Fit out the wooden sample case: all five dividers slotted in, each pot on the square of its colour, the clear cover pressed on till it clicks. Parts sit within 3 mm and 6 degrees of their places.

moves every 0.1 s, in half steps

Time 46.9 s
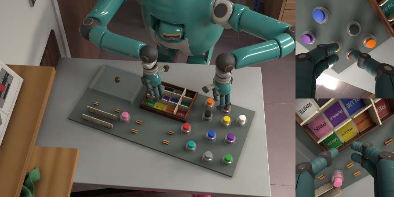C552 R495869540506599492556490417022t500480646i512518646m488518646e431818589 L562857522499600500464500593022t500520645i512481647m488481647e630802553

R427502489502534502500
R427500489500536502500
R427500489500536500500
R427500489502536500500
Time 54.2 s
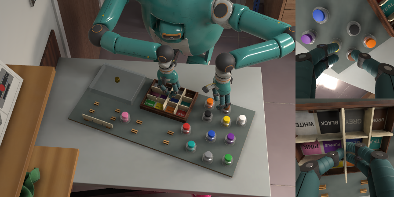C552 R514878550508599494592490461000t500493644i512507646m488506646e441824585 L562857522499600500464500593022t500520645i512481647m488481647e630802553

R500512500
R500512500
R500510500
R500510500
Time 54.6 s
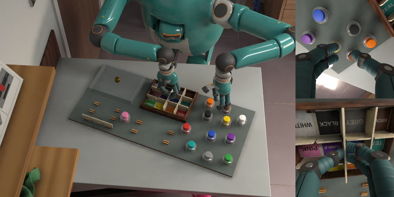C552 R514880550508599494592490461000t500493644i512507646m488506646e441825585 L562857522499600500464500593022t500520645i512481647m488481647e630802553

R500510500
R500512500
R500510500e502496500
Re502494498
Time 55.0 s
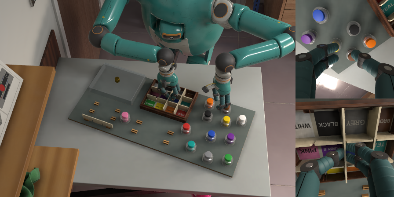C552 R514882550508599494592490461000t500493644i512507646m488506646e441826585 L562857522499600500464500593022t500520645i512481647m488481647e630802553

R500502500
R500502500
hold
Rt500517490i500486493m500484492
Rt500504498i500497498m500496498
R500500500t500499500i500501500m500501500
Rt500498500i500502500m500502500
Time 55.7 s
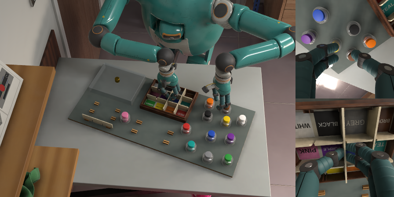C552 R514882550508599494592490461000t500491644i512508646m488508646e441826585 L562857522499600500464500593022t500520645i512481647m488481647e630802553

Rt500497500i500503500m500503500
Rt500495500i500505500m500506500
R500494500t500490500i500509500m500510500
R500476500t500492501i500508501
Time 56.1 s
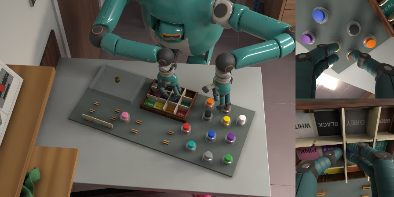C552 R514882550508599494592490461010t500486644i512513646m488513646e441825585 L562857522499600500464500593022t500520645i512481647m488481647e630802553

R498456498500502502500
R488444495500514500500t500498501
R471446489500526500500
R453464484502532500500t500499500i500501500
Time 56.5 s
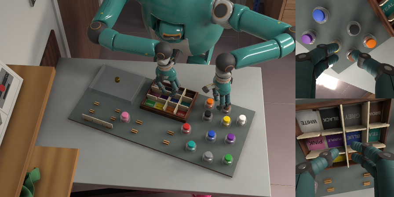C552 R511871549507600493587490452021t500480646i512518647m488519646e439820585 L562857522499600500464500593022t500520645i512481647m488481647e630802553

R441482479502534500500
R433494475502536500500
R431500475500538500500
R433502475500536500500
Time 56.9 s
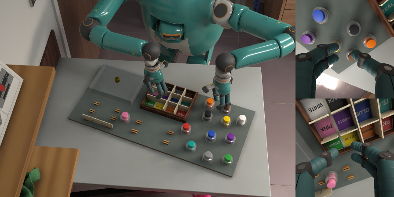C552 R497869544506600493571491431022t500480645i512519647m488519646e431819589 L562857522499600500464500593022t500520645i512481647m488481647e630802553

R433500475500536500500
R433500475502536500500
R433500475502536500500e473492517
R433500475500536500500
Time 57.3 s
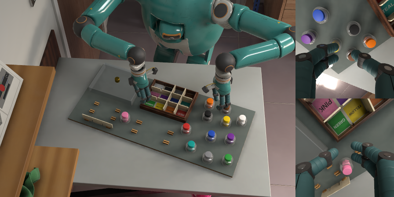C552 R483869538504600493550491414022t500480645i512519647m488519646e425818593 L562857522499600500464500593022t500520645i512481647m488481647e630802553

R433500475500536500500
R435502477500534500500
R435500477500536500500
R433500475500536500500
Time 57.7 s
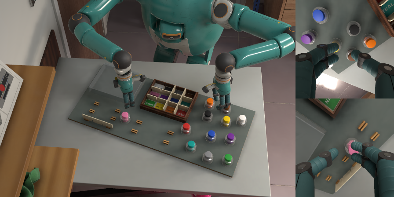C552 R470869533503600492528491405022t500480645i512519647m488519646e420818596 L562857522499600500464500593022t500520645i512481647m488481647e630802553

R433500475500536500500
R433500475502536500500
R433500475502536500500
R433500475500536502500
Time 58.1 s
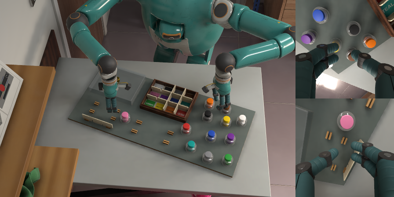C552 R453869527501600493497493400022t500480645i512519647m488519646e418818597 L562857522499600500464500593022t500520645i512481647m488481647e630802553

R435504477500534502500
R437514477500536500500
R445526479500534500500
R465538486500530500500e504510498
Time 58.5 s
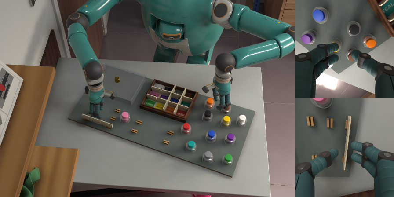C552 R440872522499600493471493404022t500480645i512519647m488519646e418819597 L562857522499600500464500593022t500520645i512481647m488481647e630802553

R486538495500524500500
R496524498
R498508500500504502500
hold
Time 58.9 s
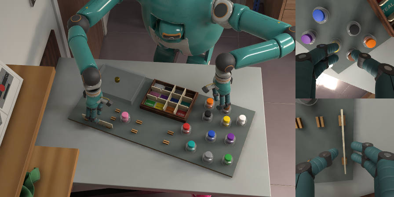C552 R438877521497600494461493408022t500480645i512519647m488519646e419821597 L562857522499600500464500593022t500520645i512481647m488481647e630802553

hold
R502512500t500505500i500495500m500496500
R500526500
R500532500t500505500i500495500m500496500
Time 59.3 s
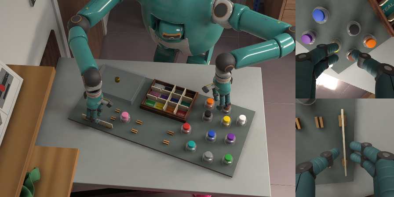C552 R438880521497600494461493408016t500483645i512516647m488517646e419822597 L562857522499600500464500593022t500520645i512481647m488481647e630802553

R500526500t500505500i500495500m500496500
R500516500t500505500i500495500m500496500
Rt500505500i500495500m500496500
Rt500505500i500495500m500495500
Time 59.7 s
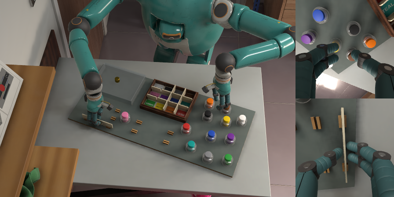C552 R438884521497600494461493408006t500489645i512510647m488512646e419824597 L562857522499600500464500593022t500520645i512481647m488481647e630802553

Rt500505500i500495500m500495500
Rt500505500i500495500m500495500
Rt500499500i500500499m500495500
Rt500506497i500494497m500496498
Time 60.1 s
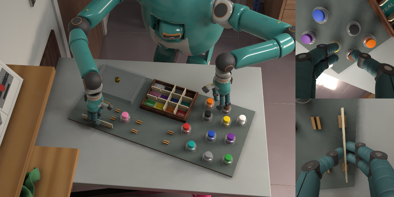C552 R438883521497600494461493408000t500491646i512508648m488508647e419824597 L562857522499600500464500593022t500520645i512481647m488481647e630802553

R500498500t500518490i500485493m500488494
R500482500t500529482i500478489m500481489
R502460500t500530480i500477487m500478488
R502442500498494500500t500529481i500477487
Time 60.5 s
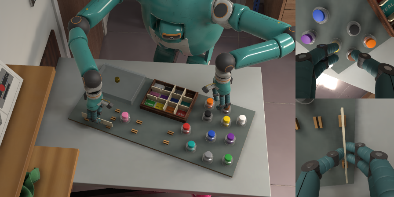C552 R438880521497600494461493408000t500493645i512507646m488507646e419822597 L562857522499600500464500593022t500520645i512481647m488481647e630802553

R504434502498486500500
R518444509500476500500t500528482
R535462516500468498500
R547480522500466498500e492488506
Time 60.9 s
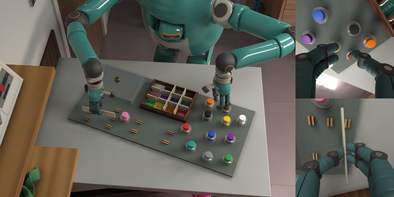C552 R442868523499600492477492403000t500493645i512507646m488507646e417817598 L562857522499600500464500593022t500520645i512481647m488481647e630802553

R551490526500464500500e492492506
R553496528500464500500e494498504
R553500528500466500500
R553500526500466500500
